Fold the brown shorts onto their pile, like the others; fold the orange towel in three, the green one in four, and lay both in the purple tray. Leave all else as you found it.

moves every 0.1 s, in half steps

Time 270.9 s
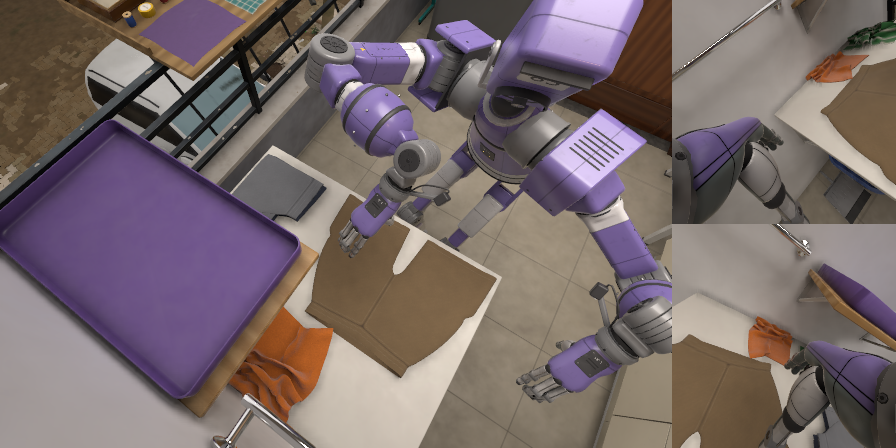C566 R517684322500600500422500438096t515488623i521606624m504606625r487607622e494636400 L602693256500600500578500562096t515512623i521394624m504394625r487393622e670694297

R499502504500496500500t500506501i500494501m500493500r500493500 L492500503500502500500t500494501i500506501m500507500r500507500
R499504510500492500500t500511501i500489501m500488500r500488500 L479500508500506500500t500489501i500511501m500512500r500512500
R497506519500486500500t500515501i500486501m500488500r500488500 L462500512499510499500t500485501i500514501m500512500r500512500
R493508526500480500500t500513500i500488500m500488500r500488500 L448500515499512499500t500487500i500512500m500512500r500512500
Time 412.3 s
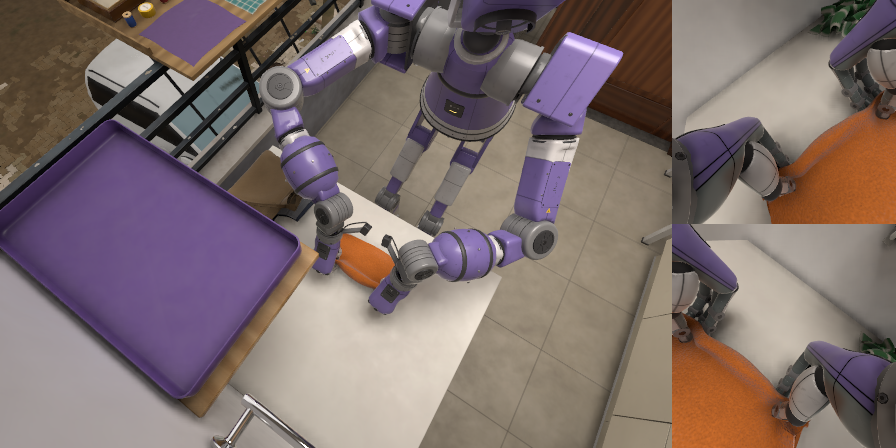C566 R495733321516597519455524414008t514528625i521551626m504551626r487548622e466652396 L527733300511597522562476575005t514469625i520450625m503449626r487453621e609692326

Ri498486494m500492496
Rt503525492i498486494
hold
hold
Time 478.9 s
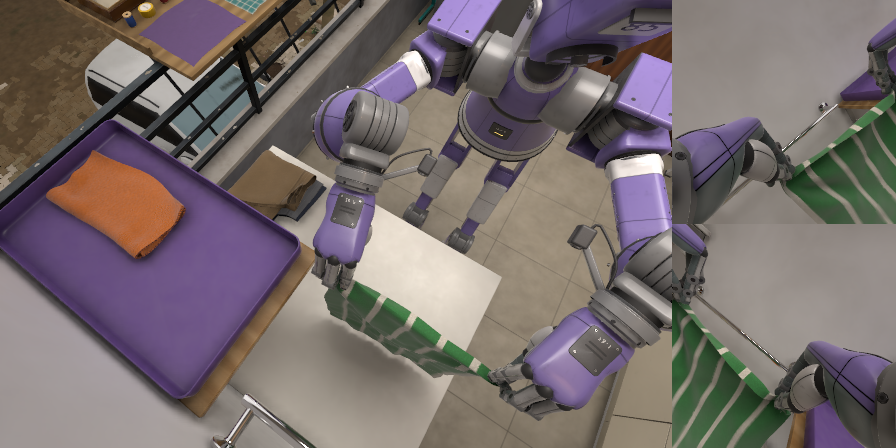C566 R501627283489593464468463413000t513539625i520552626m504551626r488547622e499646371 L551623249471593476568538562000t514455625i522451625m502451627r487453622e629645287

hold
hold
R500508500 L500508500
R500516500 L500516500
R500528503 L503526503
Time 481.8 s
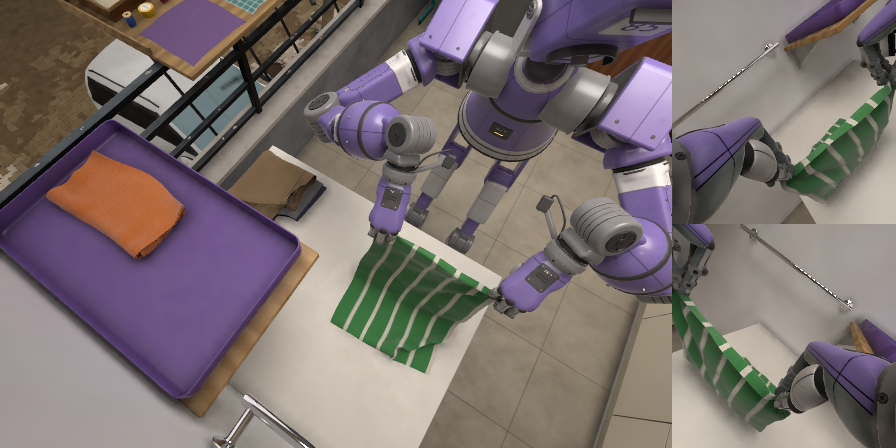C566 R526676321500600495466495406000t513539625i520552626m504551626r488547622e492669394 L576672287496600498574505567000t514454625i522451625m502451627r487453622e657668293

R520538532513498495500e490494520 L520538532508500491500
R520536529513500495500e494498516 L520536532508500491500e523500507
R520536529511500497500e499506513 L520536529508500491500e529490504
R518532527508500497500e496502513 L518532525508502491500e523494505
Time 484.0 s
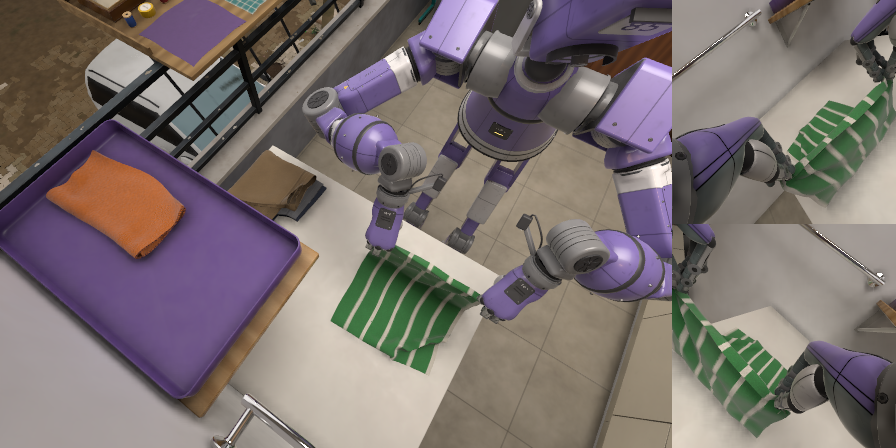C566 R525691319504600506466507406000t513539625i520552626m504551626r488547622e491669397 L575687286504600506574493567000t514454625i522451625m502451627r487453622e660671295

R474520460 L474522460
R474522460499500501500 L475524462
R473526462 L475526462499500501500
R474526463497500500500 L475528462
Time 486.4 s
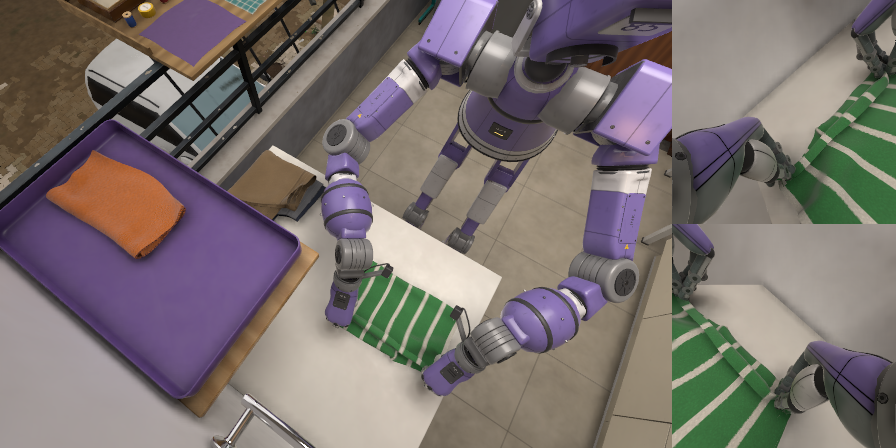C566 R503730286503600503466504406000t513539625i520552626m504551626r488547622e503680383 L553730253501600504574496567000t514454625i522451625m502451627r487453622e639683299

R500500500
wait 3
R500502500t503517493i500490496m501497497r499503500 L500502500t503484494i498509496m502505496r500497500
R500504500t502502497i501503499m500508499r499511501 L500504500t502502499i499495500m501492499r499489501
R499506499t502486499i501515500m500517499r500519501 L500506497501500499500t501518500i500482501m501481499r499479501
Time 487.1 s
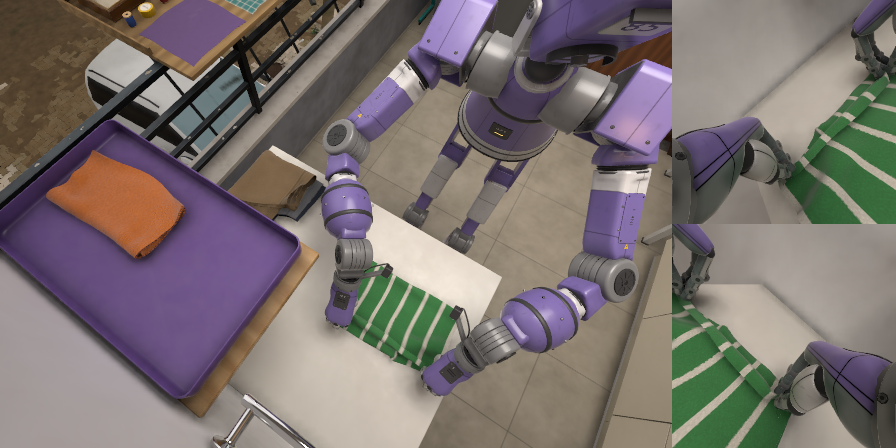C566 R503731286503600503467504406000t514540624i521554626m504555625r487553622e503680383 L553730253501600504574496567000t515454624i523447626m503446626r487446622e639683299

R498504496503500500500t501481500i500519500m500520501r500520500 L498504496503500497500t501523501i499481500m501479499r500478500
R497504492t501480500i500517499m500514500r501513499 L494502492t501526500i499484500m501483499r501484499
R492502488t500490500i500510499m500508500r500509499 L491502489t500514500i499490500r501492499
R488502486r500506499 L491502486i499495500m500497500
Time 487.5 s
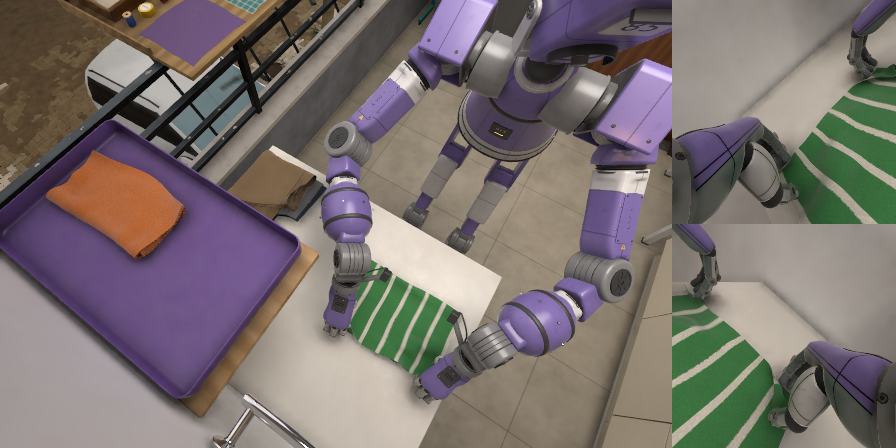C566 R502731284503600504466505406037t515520624i521573625m504573625r488571622e504680381 L552731251503600505574495567037t515480624i521429626m504426625r488427622e636683299

R486500482i500501500m500501500 L489502485t500501500
R486502479r500502500 L488502481
R486500477 L485500478
R483500474 L483500477
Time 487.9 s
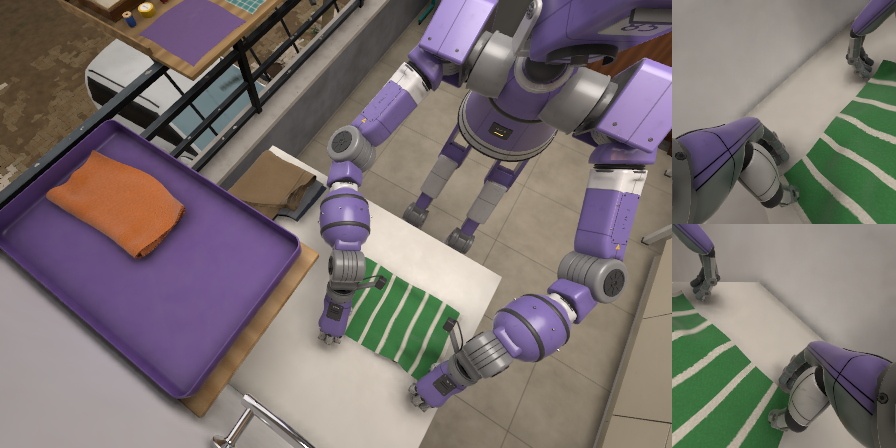C566 R499732280503600504467505406038t515520624i521573625m504573625r487574622e507678376 L550731248503600505574495567038t515480624i521427626m504426625r488427622e631681299

R480500474 L485500475
R482498473497500500500 L483498474499500501500
R483498474496500502500 L485496475497500503500
R483492474496502502500 L483492477494500503500
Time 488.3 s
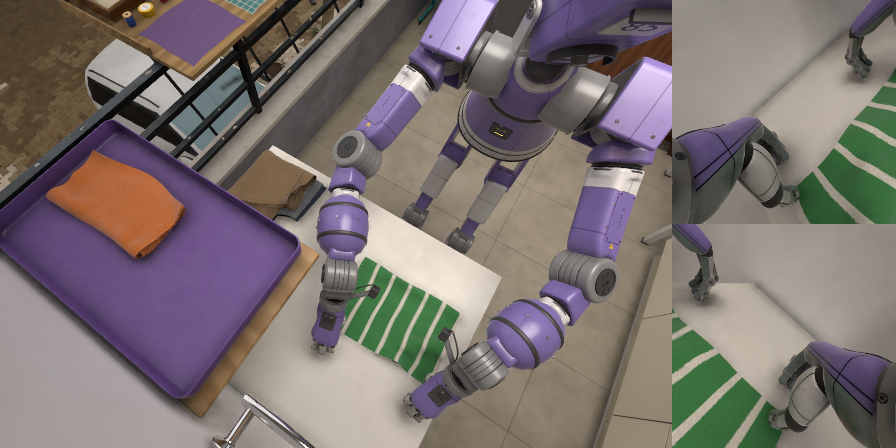C566 R495731274503600503466504406038t515520624i521573625m504573625r488574622e510676370 L546731242501600504574496567038t515480624i521427626m504426625r488426622e625679298

R486486479496502502500 L486488479494500503500
R489474485494500503500 L489474485496500504500
R494462492 L495462490
R500450503497500500500e477484514 L501452501499500501500
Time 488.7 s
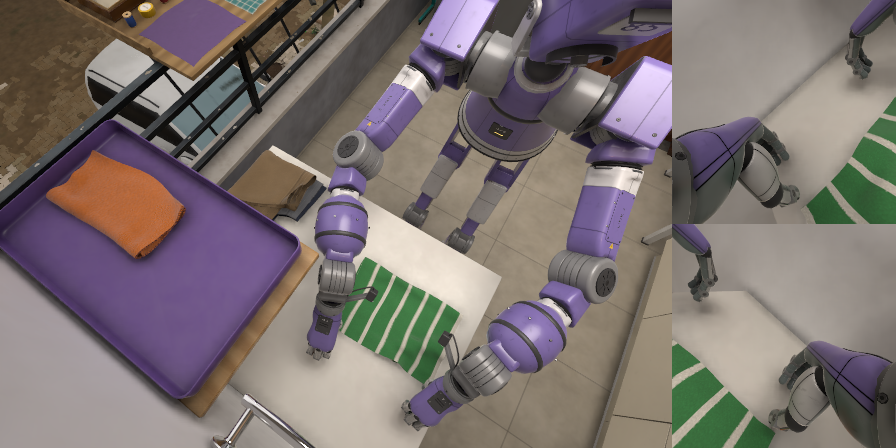C566 R493725271502600500466501406038t515520624i521573625m504573625r488574622e510673368 L544725239499600502574499567038t515480624i521427626m504426625r488426622e623676297

R509446514 L508448510499500501500
R514446523 L512446516
R517450526 L515452522
R514464521 L514466521
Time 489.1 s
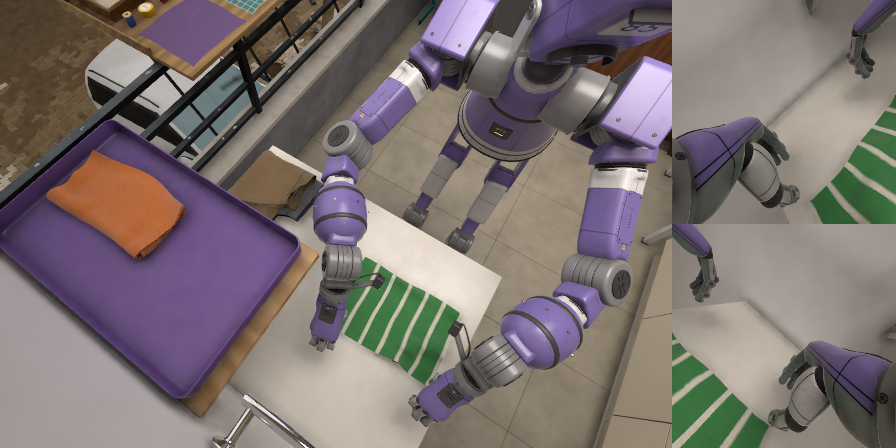C566 R496714276502600499466500406038t515520624i521573625m504573625r488574622e504671373 L547714243498600501574501567038t515480624i521427626m504426625r488426622e629675296

R509476514 L509478514e517492494
R505488507 L505488507
R501496501500500500500
R500502500
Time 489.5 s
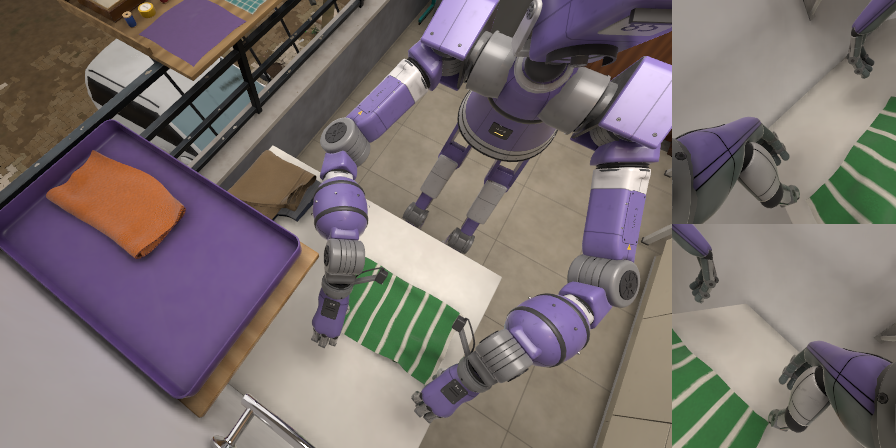C566 R497712277502600499466500406038t515520624i521573625m504573625r488574622e503670375 L547712244499600501574500567038t515480624i521427626m504426625r488426622e631675295

hold
R501500501t500503500i500498500m500497500r500497500 Lt500496500i500504500m500503500r500503500
R506500508500494500500t500502500i500500501m500499500r500496500 L497500503500504500500m500501500r500504500
R511502515500488500500t500508499i500497500m500498500 L495500506500508500500t500490498i500507498m500503499
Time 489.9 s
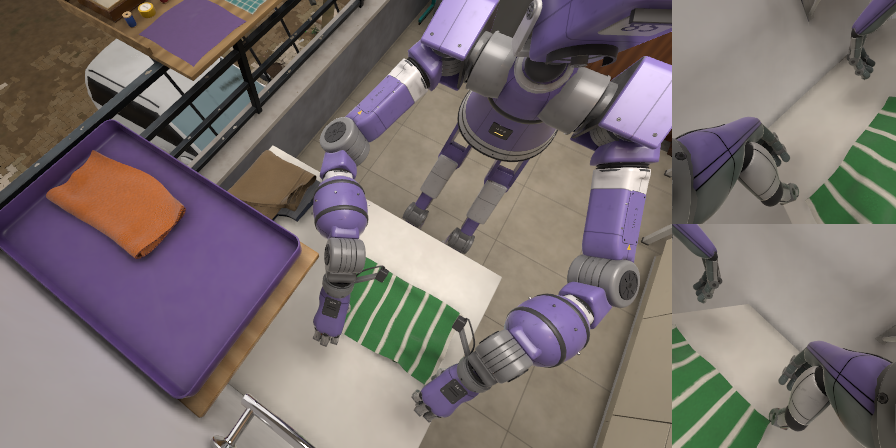C566 R498712278502600499469500405035t515522624i521572626m504572625r488571622e502671376 L547712244499600501575500566033t515477624i521430626m504428625r488429622e631674295

R518502525500482500500t500503500m500498500 L491500510500512500500t500499500i500502499m500501500
R527502533500474500500t500505499i500496499 L489502515499516499500t500494499i500504499m500503500
R532504539500468500500t500499500i500499500 L487502520499520499500t500503501i500497501m500501501
R536506544500464500500t500503500i500498500 L484502523500522500500t500498500i500500501m500501500
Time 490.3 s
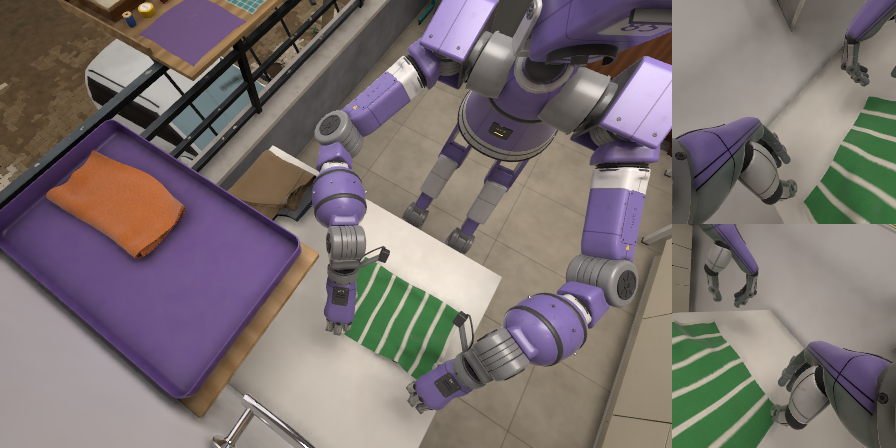C566 R503712284501600499485499401028t515526624i521569625m504570625r488570622e499673383 L545712247499600501582500558026t515473624i521434625m504430625r488430622e631675295

R538506545500464500500t500498501i500500501 L483504525500524500500t500503501i500497501
R538506545500462500500 L481504526500524500500i500499500
R536506544500462500500i500501500e483498533 L482504529500524500500
R535506539501464501500 L482504529500524500500t500501500
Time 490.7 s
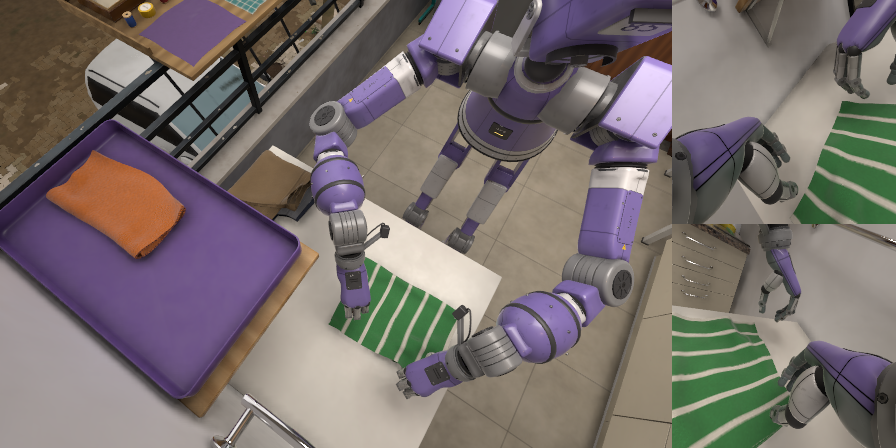C566 R510714293501600499512499401029t515525625i521569626m504570625r488570622e495674391 L541713253500600501591500542029t515475625i521431625m504430625r488430622e629675295

R533506538501464501500 L480506531500524500500
R533508538501462499500 L479506532500524500500
R533508538501462499500 L479506535499524499500
R532506537500462500500 L479506535499524499500
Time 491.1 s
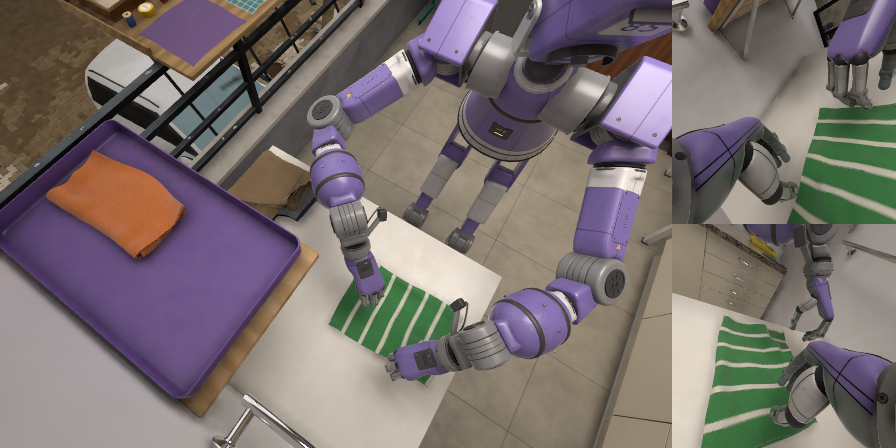C566 R518715303500600500542500409030t515525625i521569625m504570625r488570622e494674396 L536714261500600500597500523030t515475625i521431625m504430625r488430622e626676296

R533506535500466500500 L478506539500528500500
R533508535501470499500 L475508545501534501500
R533510538501470499500 L474510547501538501500
R533510535500470500500 L471510550500538500500
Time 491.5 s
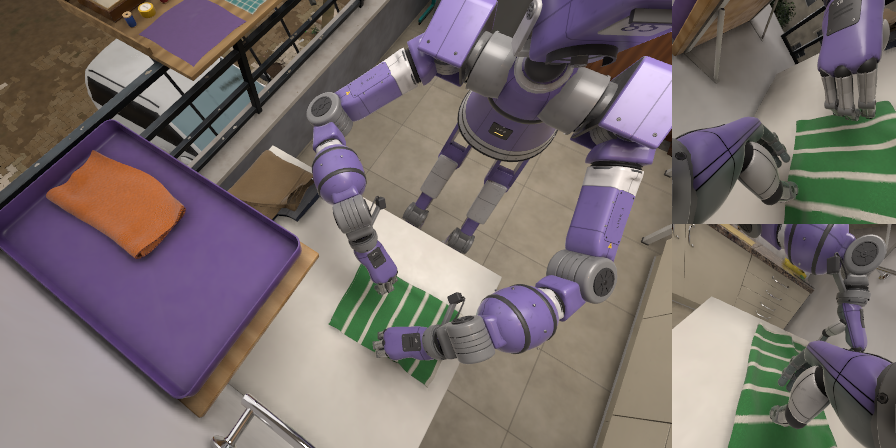C566 R525717310500600500562500421030t515525625i521569625m504570625r488570622e493675399 L531716270500600500600500498030t515475625i521431625m504430625r488430622e622676297

R533510535500470500500 L470510554500536500500
R531512534501468499500 L470512557500536500500
R530512532501468499500 L472514558500536500500
R530510527500470500500 L470514560501536501500
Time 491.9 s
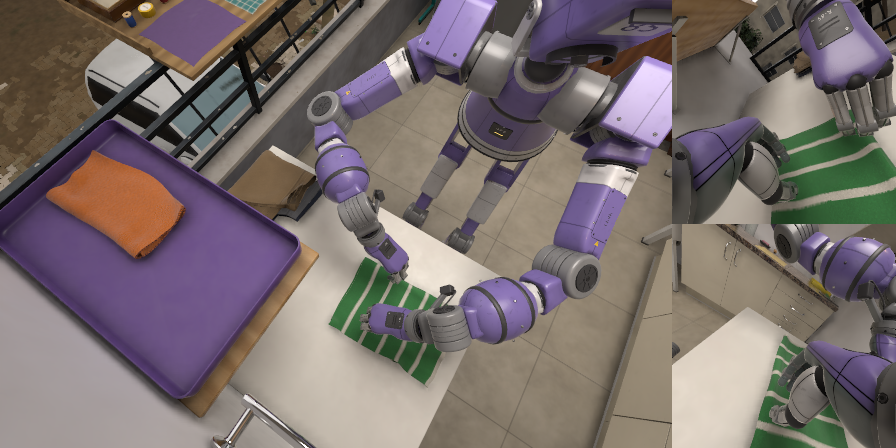C566 R532719317500600500578499437030t515525625i521569625m504570625r488570622e493677401 L525719282500600500596500472030t515475625i521431625m504430625r488430622e616677300

R527510524500474500500 L473514557501534501500
R522510520499476499500 L476514551500530500500
R516508515500482500500 L481510539500522500500
R512506511501488499500 L486506528500514500500
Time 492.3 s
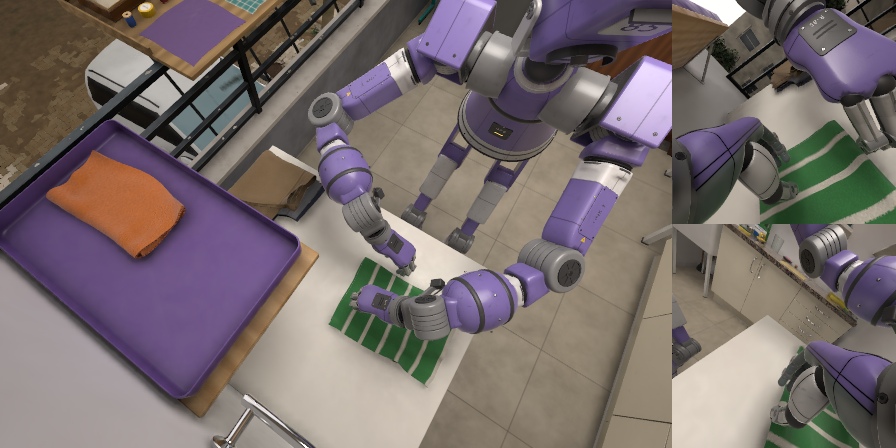C566 R536721321500600499586499450030t515525625i521569625m504570625r488570622e494678401 L520721291499600500589501455030t515475625i521431625m504430625r488430622e609677303

R506502505501494499500 L494502513500506500500
hold
hold
hold
B503498500
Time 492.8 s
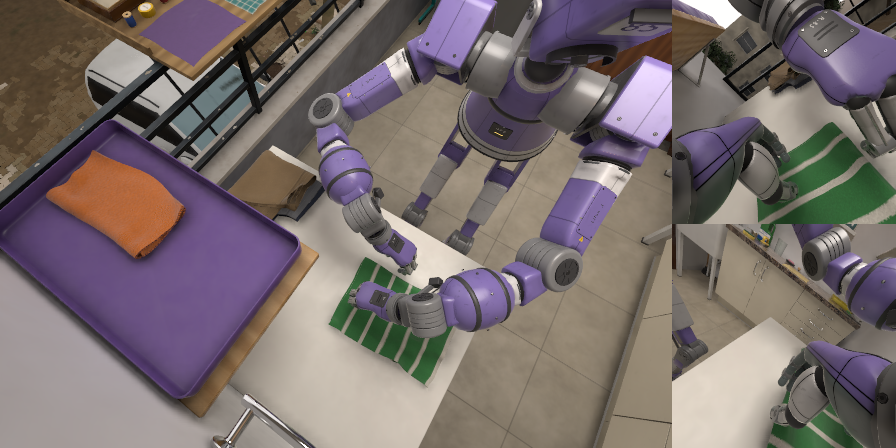C566 R537721322501600500588499452030t515525625i521569625m504570625r488570622e494678401 L519721293499600500588501452030t515475625i521431625m504430625r488430622e608677304

B512491500
B523483501
B530477501
B530477501
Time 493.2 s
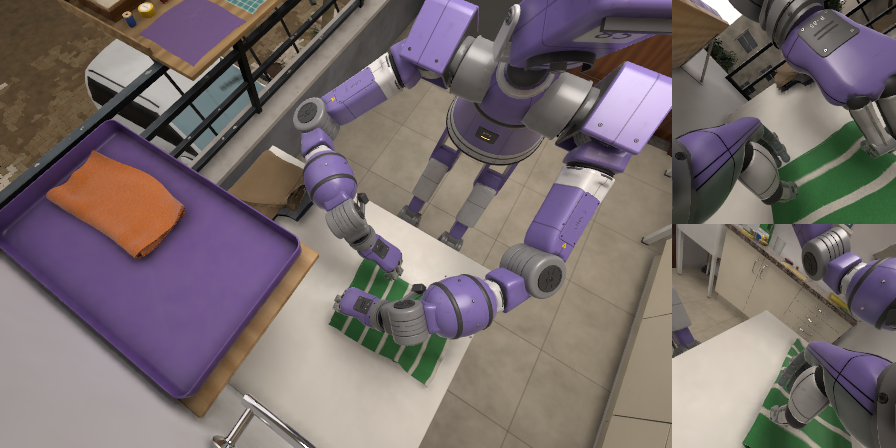C566 R525721318501600500588499452030t515525625i521569625m504570625r488570622e485678398 L508721289499600500588501452030t515475625i521431625m504430625r488430622e599677301

B524483501
B511493501
hold
hold
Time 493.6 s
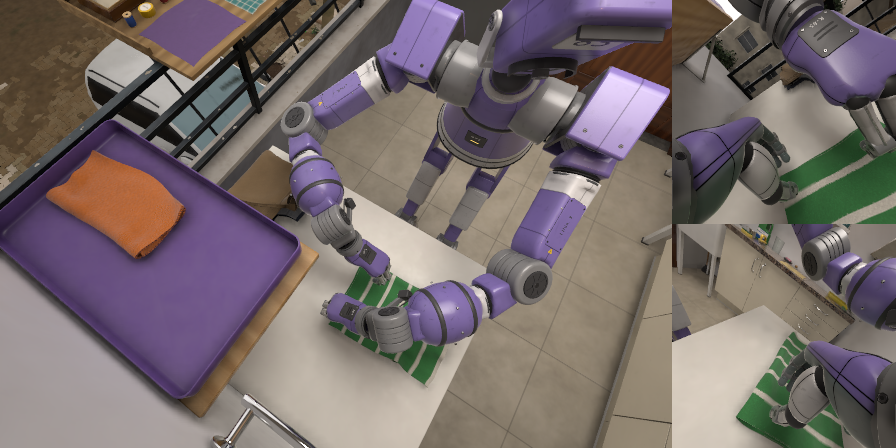C566 R521721315501600500588499452030t515525625i521569625m504570625r488570622e477678395 L503721286499600500588501453030t515475625i521431625m504430625r488430622e591677298

hold
hold
hold
hold
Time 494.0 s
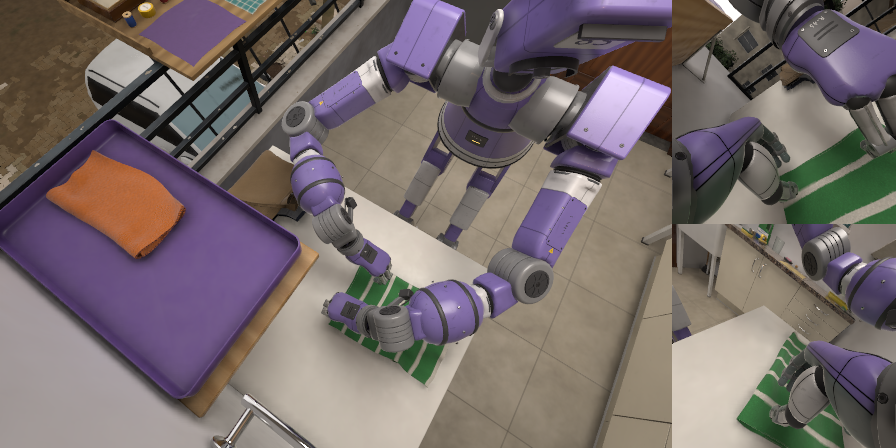C566 R521721316501600500588499452030t515525625i521569625m504570625r488570622e478678395 L503721287499600500588501453030t515475625i521431625m504430625r488430622e592677298

hold
hold
hold
R500504500 L500504500
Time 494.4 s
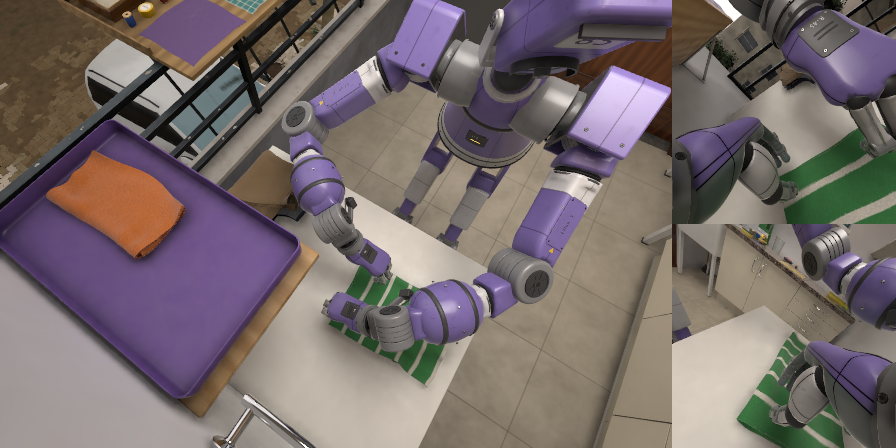C566 R521721316501600500588499452030t515525625i521569625m504570625r488570622e478678395 L503721287499600500588501453030t515475625i521431625m504430625r488430622e592677298

R499508501 L499508501
R497516503 L497516503
R494520503 L497520503
R496524502 L499524501
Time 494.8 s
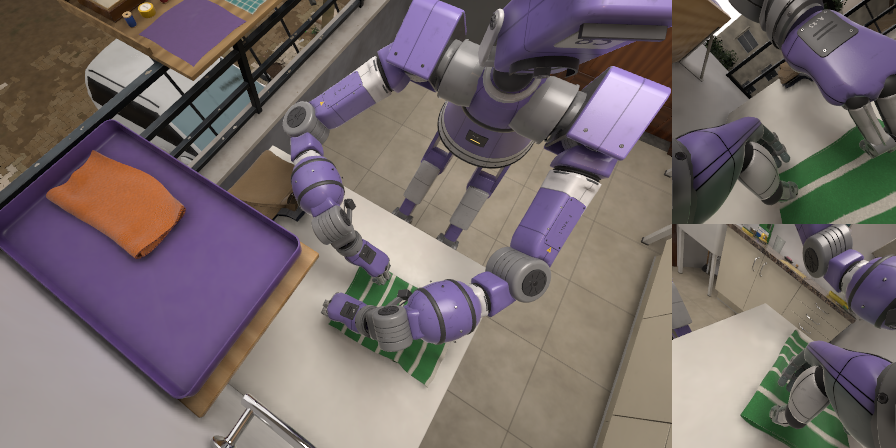C566 R520725316501600500588499452030t515525625i521569625m504570625r488570622e478679396 L503725287499600500588501453030t515475625i521431625m504430625r488430622e591678299

R496526502 L499526501500502500500
R499530501 L499530501
R499528501 L499530501
R500526500 L500528500
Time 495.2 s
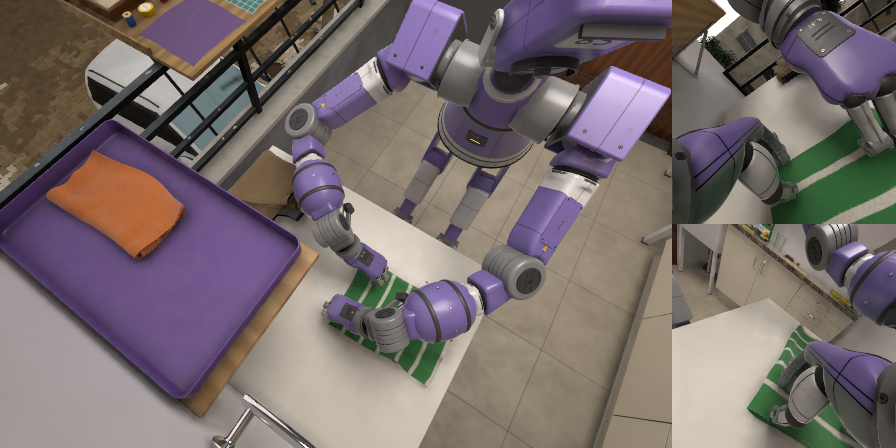C566 R520731316501600500588499452030t515525625i521569625m504570625r488570622e479681396 L503731287499600501588501452030t515475625i521431625m504430625r488430622e590680301

R500522500 L500522500
R500516500 L500516500
R500512500 L500510500
L500506500
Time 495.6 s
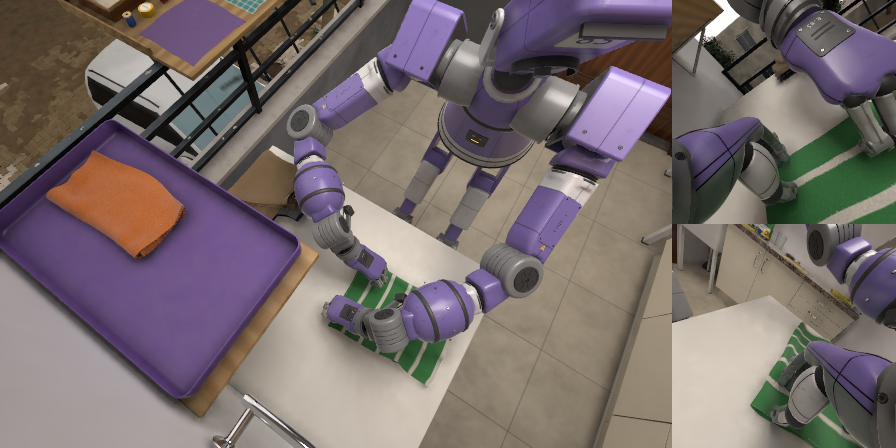C566 R520733316501600499588499452030t516525624i521569625m504570625r488570622e480682396 L503733287499600500588501452030t515476625i521431625m504431625r488430622e590681302

Li500499500
Rt499499500
hold
Rt499503500i500498500m500497500r500497500 Lt500496500i500502501m500502501r500503500
R500506500499500499500t500505500i500496500m500495500r500495500 L501506499t500494500i500504501m500504501r500505500
R500506500498500496500i500496500r500495500 L501506499500500500500i500505500r500505500
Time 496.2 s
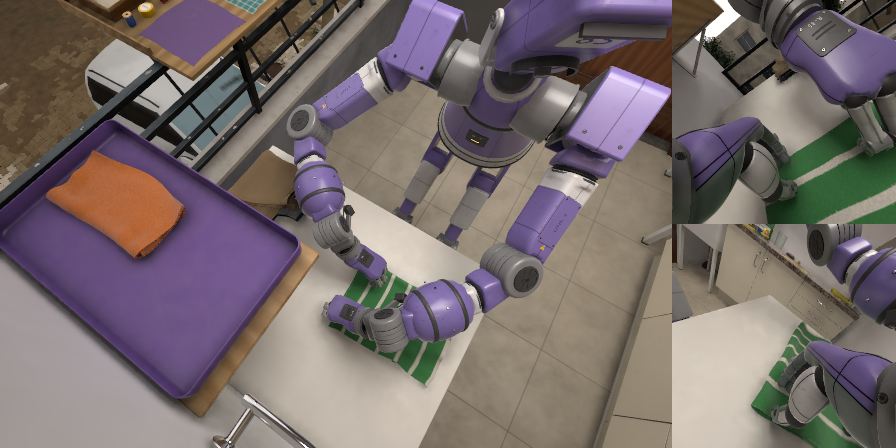C566 R520733316501600499588499452025t515526625i521567625m504566625r488567622e480682397 L502733288499600500588501452024t515472625i521434626m504433625r488434622e590681302

Rt500505500i500495500m500495500r500495500 Lt500494500i500507500m500505500r500505500
R500508500t500505500i500495500m500495500r500495500 Lt500495500i500507500m500506500r500505500
Rt500505500i500495500m500495500r500495500 Lt500495500i500506500r500505500
Rt500506500i500495500m500495500r500495500 Lt500494500i500508499m500505500r500505500
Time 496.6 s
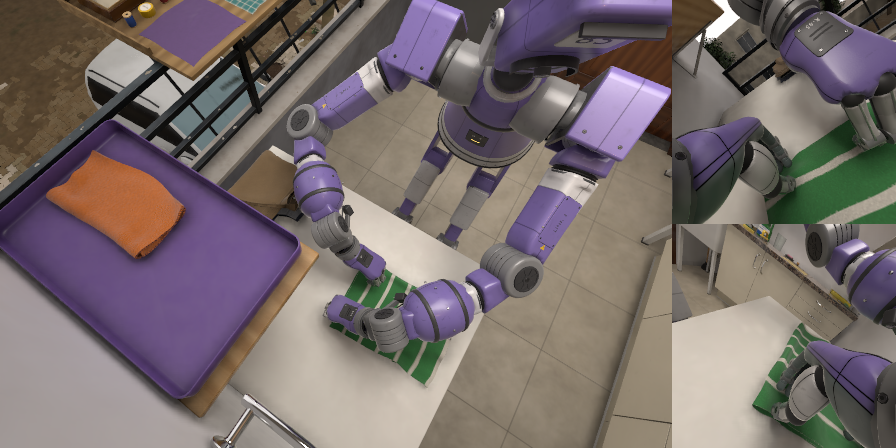C566 R519733316502600499588498452017t515529625i521561625m504560625r488561622e480682397 L502733288498600500588502452013t515467625i521440626m504439626r488440622e590681302

Rt500506500i500495500m500495500r500495500 Lt500494500i500508499m500506500r500505500
Rt500501500i500495500m500495500r500495500 Lt500494499i500508499r500505500
Ri500495500m500495500r500495500 Lt500492499i500507499m500506499r500505500
Ri500495500m500495500r500495500 Lt499492499i500506499m500501499r500505500
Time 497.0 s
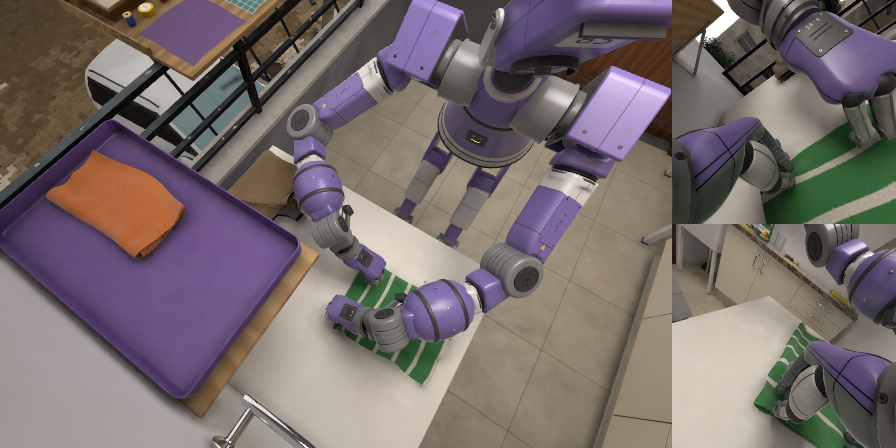C566 R519733316502600499588498452009t515531625i521555626m504554625r488555622e480682397 L502733288498600500588502452004t516464625i521447626m504443626r488446622e590681302

Ri500494500m500495500r500495500 Lt499496499i500506499r500505500
Ri500494500m500495500r500495500 Lt499498499r500506500
Ri500494499m500494500r500494500 Lt500492498i499504499m500502500
Rt500506499i500497499m500499499 Lt501488497i499505498m500504500
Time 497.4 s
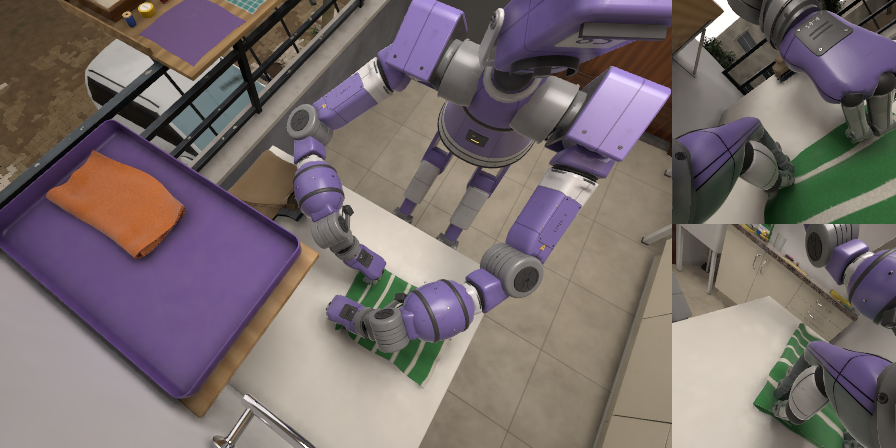C566 R519733316502600499588498452003t515531625i521548625m504548626r487548622e480683397 L502733288499600500588501452000t515461625i521450625m504444625r487452622e590681302

Rt501511498i499496499m500498499 Lt501487496i499505498m500504499
Rt501515496i499495498m500498498 Lt501488496
hold
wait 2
R501502499t502510497i500495498m501498499 L503504497t501487495i499507497m501504498
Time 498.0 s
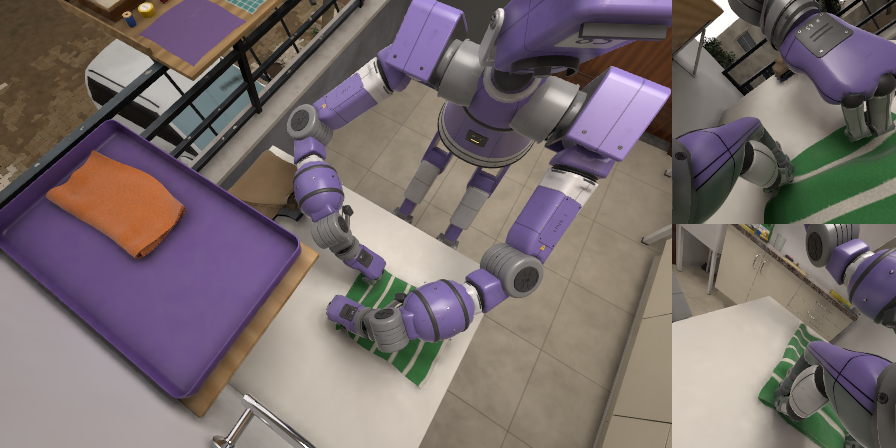C566 R519734316502600499588498452000t514538623i521547624m504547624r487547622e480683397 L502733288499600500588501452000t515458624i521450625m504444625r488452622e590681302

R503498500500500500500t502514496i499492497m501497499 L503500497t501483493i499509496m501505498
R504494498t502515495 L503494497m501506498
R501488499i499492496m500497499 L503488497t502483493i499510496m500506498
R503482497t503514495 L504482498
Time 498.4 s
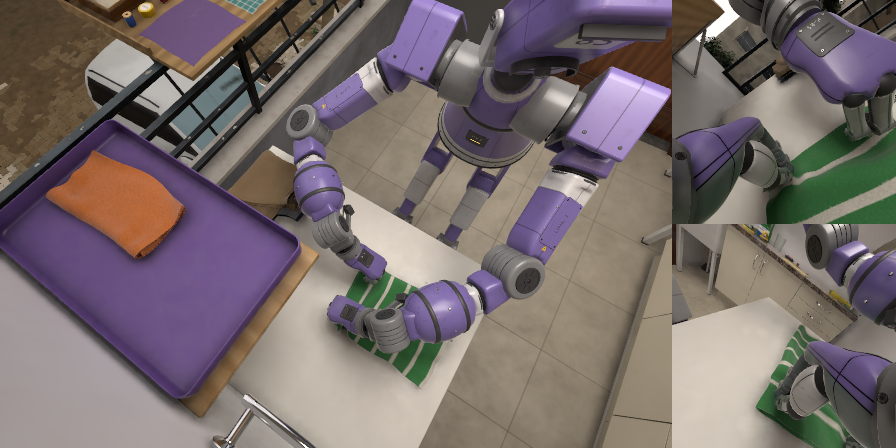C566 R520732316502600499588498452000t514540623i520548625m504546624r487547622e480682397 L503732287499600500588501452000t514457624i521449625m504445625r488452622e590681301

R503480497501500501500i500490496 L504480498
R504482498 L501482499
R503484500 L501484499
R501488499t502514495m501496498 L501490499
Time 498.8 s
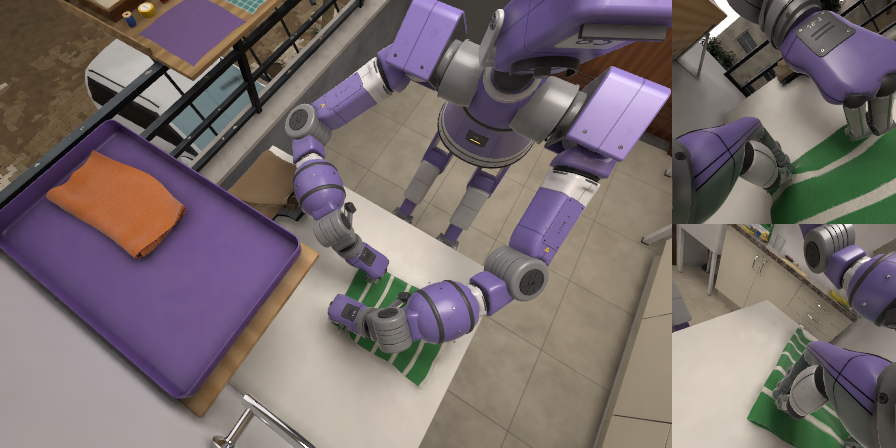C566 R521728316501600500588499452000t515540623i523547624m504546624r487547622e479681396 L504728287499600500588501452000t514457624i521449626m504445625r488452622e591680300

R501492499i497494497m500499498r500504500 L501492499
hold
Rt502511496i498496498m500500499
Rt501501499i500501500m500502501
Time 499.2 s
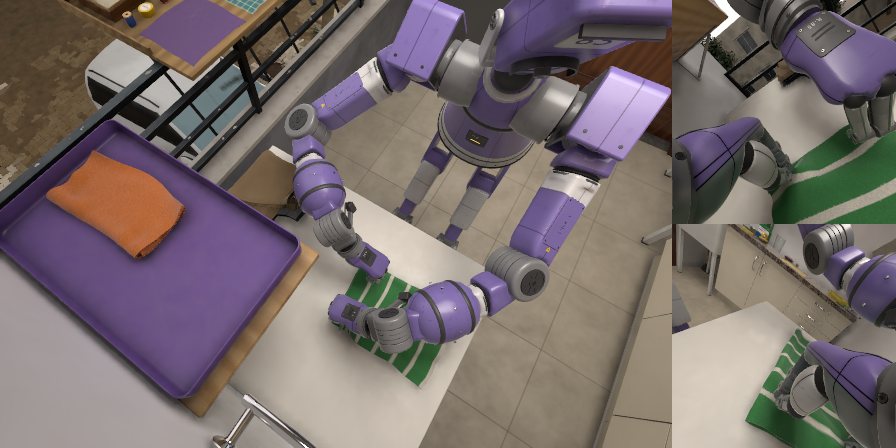C566 R521727316501600500588499452000t513540623i520547624m504548624r487550622e479681396 L504727287499600500588501452000t514457624i521449626m504445625r488452622e592680300

Rt501500500i501502500
Ri501504502m500502501r500501500 Lt503485494i499510496m501505498
R497506500t501494501i501512503m500509502r499509501 L499506501t502496498i500500499m500497500r499492501
R496512499t501481501i502527503m500518501r499521501 L497512503t501517501i501482501m500487500r499480502
